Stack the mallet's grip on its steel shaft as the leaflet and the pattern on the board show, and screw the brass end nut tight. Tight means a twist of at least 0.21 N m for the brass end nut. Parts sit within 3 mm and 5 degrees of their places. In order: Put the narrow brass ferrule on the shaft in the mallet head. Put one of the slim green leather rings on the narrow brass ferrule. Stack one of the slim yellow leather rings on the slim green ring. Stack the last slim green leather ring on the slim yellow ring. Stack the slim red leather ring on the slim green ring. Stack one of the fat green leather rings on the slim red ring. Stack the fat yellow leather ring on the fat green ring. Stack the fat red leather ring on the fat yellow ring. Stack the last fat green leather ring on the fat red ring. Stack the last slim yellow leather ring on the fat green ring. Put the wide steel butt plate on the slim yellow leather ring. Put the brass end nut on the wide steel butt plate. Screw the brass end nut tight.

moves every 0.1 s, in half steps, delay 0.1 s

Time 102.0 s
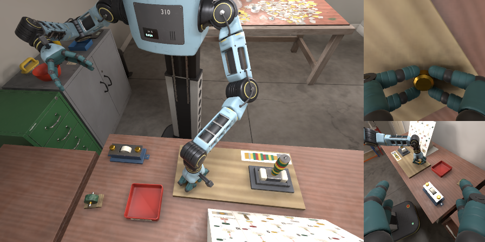C550 R395596389567555451435512425112t519434631i519566631m481566631r481434631e364596486 L501688325500600499427499431009t519512609i519487609m481487609r481513609e549617383

Lt500501500i500501500m500505500r500495500
Lt500501500i500499500m500505500r500495500
Lm500505500r500497500
Li500501499r500499499
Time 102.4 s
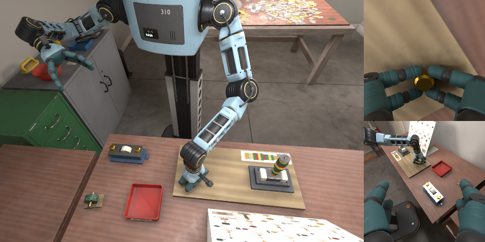C550 R395596389567555451435512425112t519434631i519566631m481566631r481434631e364596486 L501688325500600499427499431008t519512610i519488609m481491610r481508610e549617383

Lt500497498i500504498m500502498r500498498
Lt500496497i500507496m500504496r500495496
Lt500495496i500508495m500505494r500493495
Lt500497498i500505497m500503497r500496497
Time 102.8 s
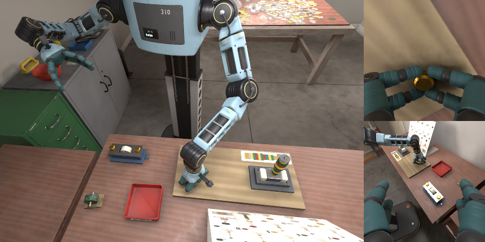C550 R395596389567555451435512425112t519434631i519566631m481566631r481434631e364596486 L501688325500600499427499431004t519510608i519490608m481493609r481507608e549617383

Lt500498499m500504497r500496497
Lt500498500r500496498
L502490501i500503499
L504480501
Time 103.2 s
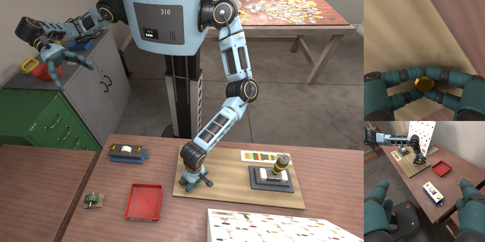C550 R395596389567555451435512425112t519434631i519566631m481566631r481434631e364596486 L501688325500600499427499431000t519509608i519492607m481493608r481506608e549617383

L519456502500492500500
L537434502500484500500e536492506
L563418502500476500500
L583412503502472501500t500497498i500505497m500506496r500494496
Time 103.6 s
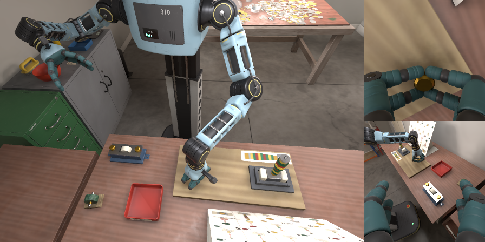C550 R395596389567555451435512425112t519434631i519566631m481566631r481434631e364596486 L504680324500600499431499427000t519509608i519492608m481493608r481506608e553616383

L598412503502470501500i500505496
L607412502503468500500t500496498i500506496m500507496
L612414501503468500500r500494496
L616416504503466500500
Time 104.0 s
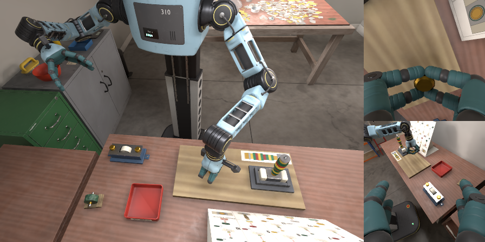C550 R395596389567555451435512425112t519434631i519566631m481566631r481434631e364596486 L521665325499600499445499416000t519507608i519493608m481494608r481506608e566611386

L616420504501468498500r500493495e568456527
L616422504501468498500
L616424504501468498500
L616426504503468500500
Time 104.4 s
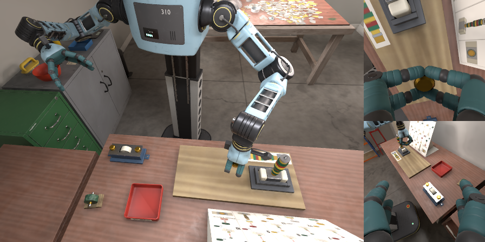C550 R395596389567555451435512425112t519434631i519566631m481566631r481434631e364596486 L540652325499600499462499408000t519507608i519493608m481494609r481506608e578603391

L616428504503468500500
L618430503500468500500e544450528
L621432503500468500500e537456527
L620434505501470498500e528464525
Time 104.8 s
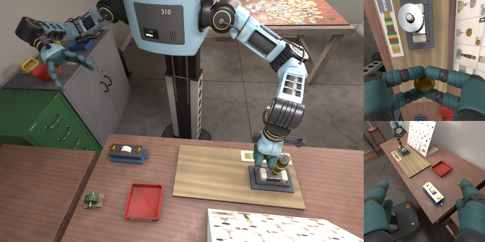C550 R395596389567555451435512425112t519434631i519566631m481566631r481434631e364596486 L560640325499600499480499402000t519507608i519493608m481494609r481506608e588594396

L606446503501474498500
L584462504501478498500
L552478503
L526490503
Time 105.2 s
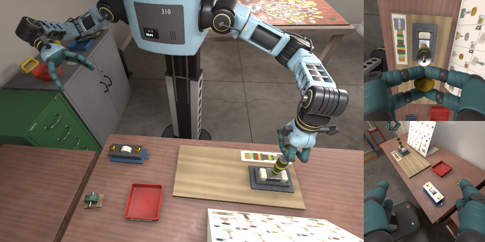C550 R395596389567555451435512425112t519434631i519566631m481566631r481434631e364596486 L577631325499600499495499400000t519507608i519493608m481494609r481506608e592589400

hold
hold
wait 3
L499498504
hold
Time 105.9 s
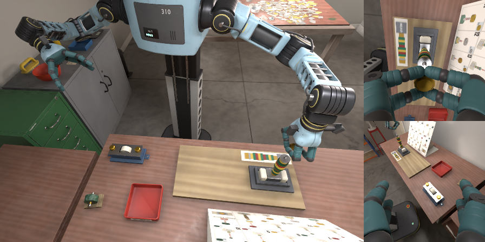C550 R395596389567555451435512425112t519434631i519566631m481566631r481434631e364596486 L579631325500600500496499400000t519507608i519493608m481494609r481506608e592588400

L499496504
hold
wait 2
L496516502
L494532501501498498500
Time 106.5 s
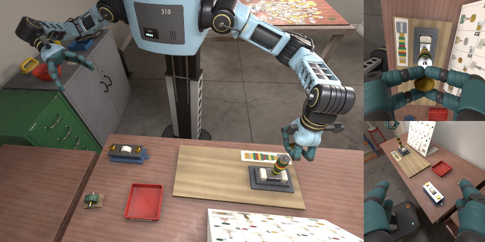C550 R395596389567555451435512425112t519434631i519566631m481566631r481434631e364596486 L579631325500600500496500400000t519507608i519493608m481494609r481506608e592588400

L494546501
L497546500
L499536502
L500524503
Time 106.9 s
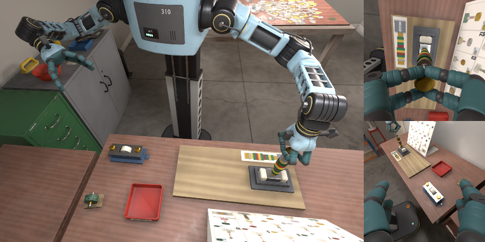C550 R395596389567555451435512425112t519434631i519566631m481566631r481434631e364596486 L578637325500600501497501400000t519507608i519493608m481494609r481506608e592590400

L500512503
hold
L500500503
hold
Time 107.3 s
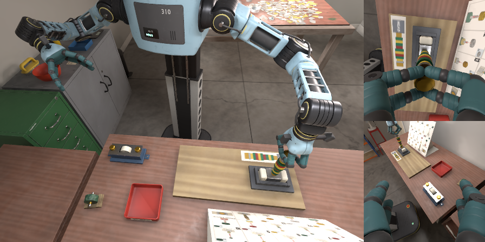C550 R395596389567555451435512425112t519434631i519566631m481566631r481434631e364596486 L578641325500600500497500400000t519507608i519493608m481494609r481506608e591591400

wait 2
L499500502
L499502502499502502500
L500506503
L500508503
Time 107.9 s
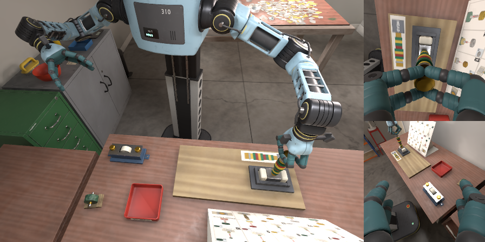C550 R395596389567555451435512425112t519434631i519566631m481566631r481434631e364596486 L578641325500600500497500400000t519507608i519493608m481494609r481506608e591591400

L500510503
L499510502
hold
hold
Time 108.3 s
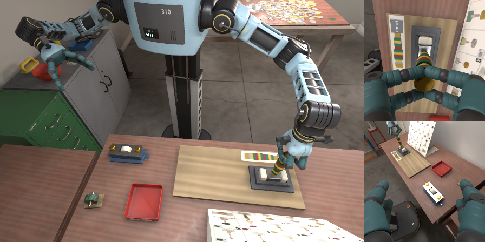C550 R395596389567555451435512425112t519434631i519566631m481566631r481434631e364596486 L579643325500600500496500400000t519507608i519493608m481495608r481504608e591592401

hold
hold
L499502504500542500500
L499502504500586500500e506486499
L499502504500618500500
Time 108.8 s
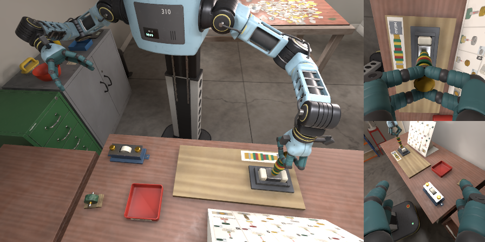C550 R395596389567555451435512425112t519434631i519566631m481566631r481434631e364596486 L579643325499600500485500401000t519507608i519493607m481496608r481504607e591591401

L497502503500628500500
L497502503500630500500
L499500502500630500500e507480498
L499500502500630500500
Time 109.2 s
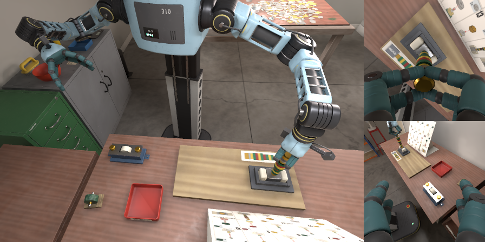C550 R395596389567555451435512425112t519434631i519566631m481566631r481434631e364596486 L579643325500600500422500437000t519507607i519493607m481496608r481504607e593587400

L497500503499630502500
L497502503499630502500
L499502502499630502500
L499500502498630499500e503488497
